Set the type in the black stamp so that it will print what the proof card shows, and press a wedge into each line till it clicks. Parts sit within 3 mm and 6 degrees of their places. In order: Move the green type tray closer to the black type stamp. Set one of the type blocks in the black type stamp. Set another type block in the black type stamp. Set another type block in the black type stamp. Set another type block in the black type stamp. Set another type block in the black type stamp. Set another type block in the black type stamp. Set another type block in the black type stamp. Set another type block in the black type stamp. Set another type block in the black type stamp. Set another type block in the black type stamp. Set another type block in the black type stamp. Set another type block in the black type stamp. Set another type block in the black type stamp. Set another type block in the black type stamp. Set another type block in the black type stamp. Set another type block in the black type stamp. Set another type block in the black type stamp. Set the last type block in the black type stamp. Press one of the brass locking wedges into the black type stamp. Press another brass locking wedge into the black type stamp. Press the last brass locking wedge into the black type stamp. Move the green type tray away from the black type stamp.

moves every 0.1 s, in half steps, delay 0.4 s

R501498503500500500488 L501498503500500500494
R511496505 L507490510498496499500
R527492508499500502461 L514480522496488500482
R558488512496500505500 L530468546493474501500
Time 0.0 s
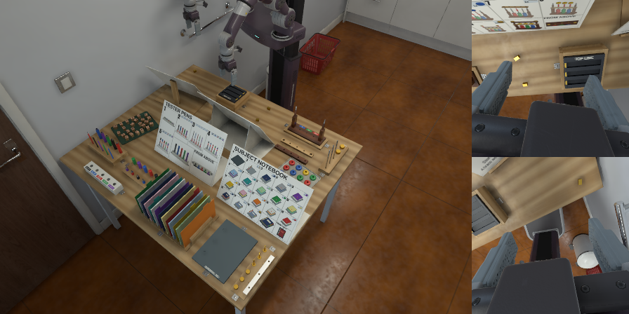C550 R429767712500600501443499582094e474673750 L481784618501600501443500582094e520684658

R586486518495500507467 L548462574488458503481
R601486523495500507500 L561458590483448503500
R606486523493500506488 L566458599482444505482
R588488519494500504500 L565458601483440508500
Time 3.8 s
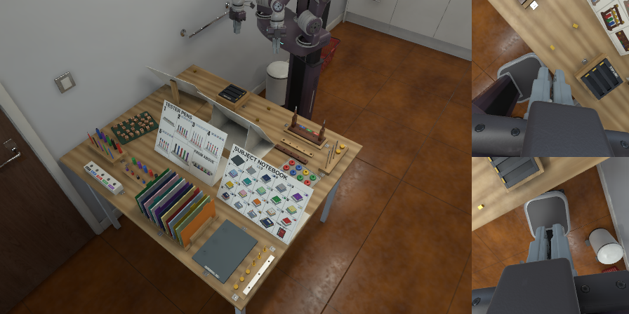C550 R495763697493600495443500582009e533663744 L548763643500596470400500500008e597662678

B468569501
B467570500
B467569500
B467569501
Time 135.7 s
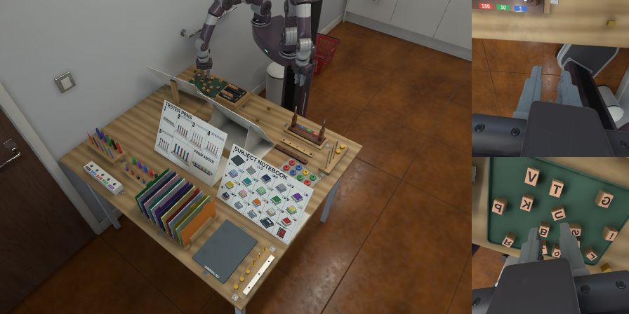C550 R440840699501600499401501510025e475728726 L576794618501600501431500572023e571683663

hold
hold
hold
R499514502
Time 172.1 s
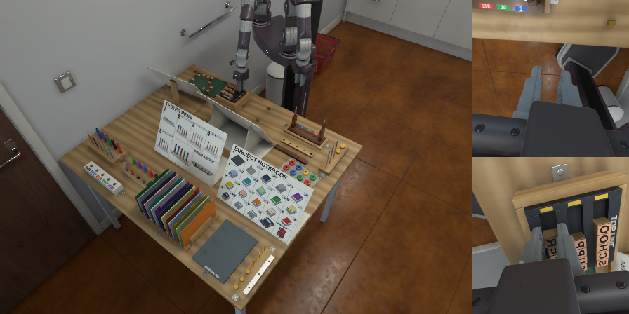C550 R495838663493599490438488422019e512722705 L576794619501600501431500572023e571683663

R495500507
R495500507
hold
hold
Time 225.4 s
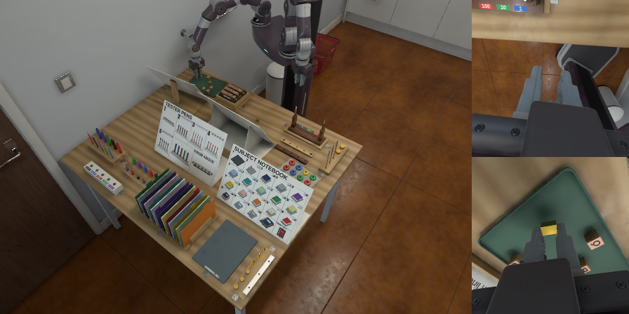C550 R427850715500600500584500554018e467740735 L576794619501600501431500572023e571683663

R579470430501490498500
R588474421501488498500
R589476421498488499500
R589476421498488499500
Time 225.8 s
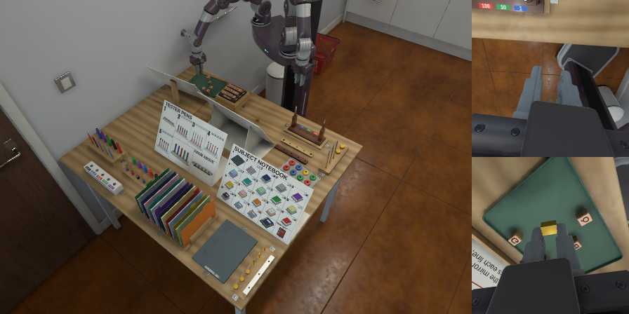C550 R432839710499600500583501556018e471731734 L576793619501600501431500572023e571683663

R589476421499488497500
R589478421499488497500
R589482421499488497500
R590488420498488499500
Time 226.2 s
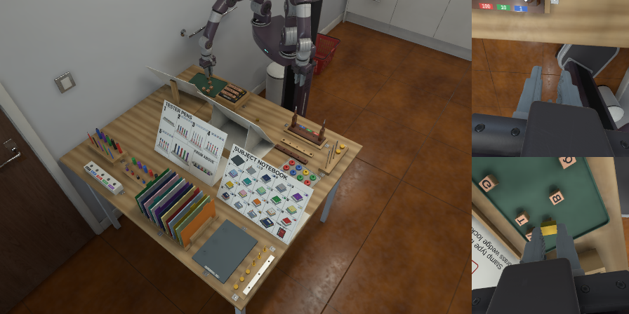C550 R449834694499600500578501563018e481724725 L576794618501600501431500572023e571683663

R591492418498488499500
R592496420499488497500
R590498420499486497500
R587498422498488499500
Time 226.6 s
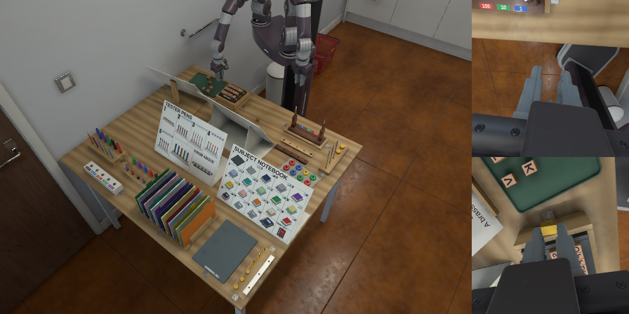C550 R467830677499600501572500569018e493721716 L576794618501600501431500572023e571683663

R580500428498490499500
R557512451498492499500
R531522474
R512516492
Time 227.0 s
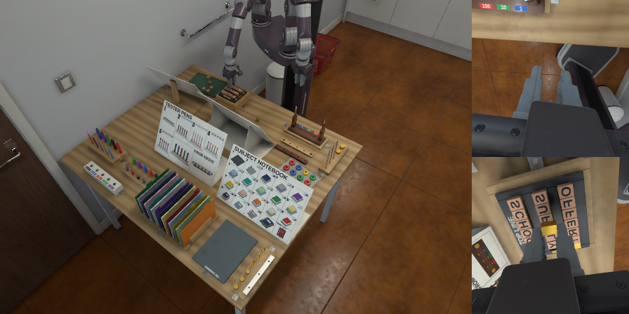C550 R485830660500600501566500575018e504723707 L576794619501600501431500572023e571683663

hold
hold
hold
hold
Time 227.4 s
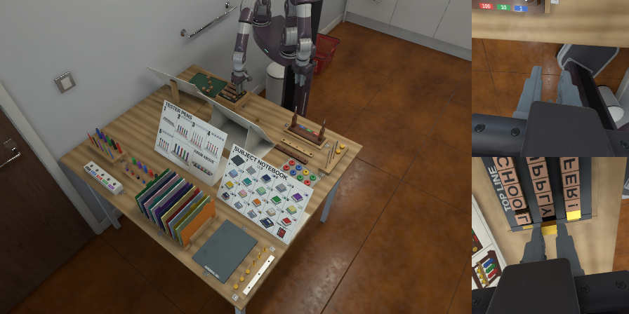C550 R495832652499600501562500578018e511728701 L576794618501600501431500572023e571683663

R502504501
R502508501
R502510501
R502510501
R499510502
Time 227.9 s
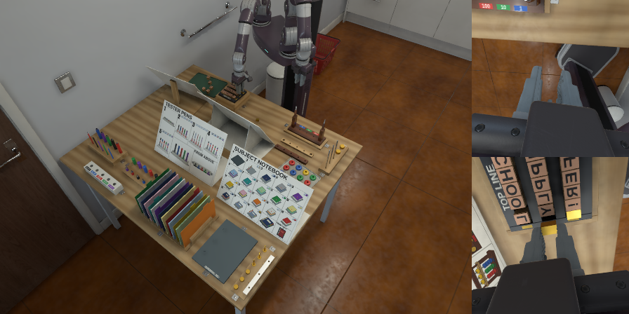C550 R495833651500600500562500578018e511729701 L576794619501600501431500572023e571683663

R496508505
R495508507
R497508507
R498508504
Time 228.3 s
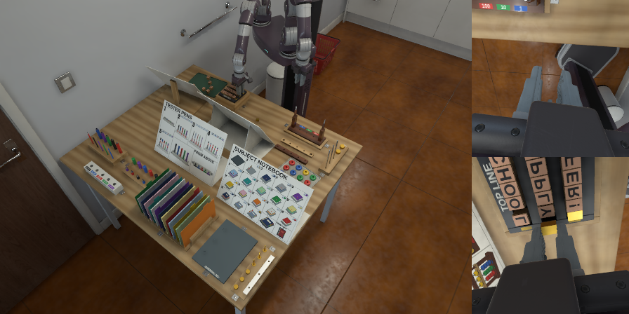C550 R496835651500600500562500578018e511731700 L576794619501600501431500572023e571683663

R501508503
R501510503
R501510503
R499510502
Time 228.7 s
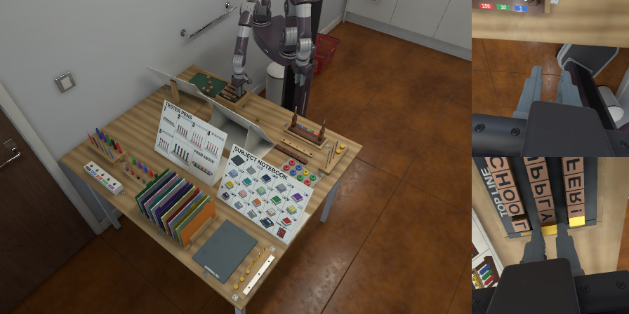C550 R495837651500600500562500578018e510732700 L576794619501600501431500572023e571683663

R499510502
R501514503
hold
hold
